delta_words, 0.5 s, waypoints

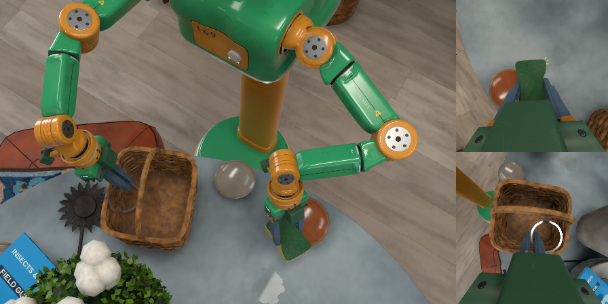R -222 954 326, 35 93 -10, -12 -6 -99, 6. L 125 1037 236, 12 94 -32, -87 -6 -49, 47. Camera 1122, -1 92 38, 100 1 0

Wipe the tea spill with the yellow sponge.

R right 17 down 77 near 8 cw 1 close 5 L right 0 tipaway 0 close 1
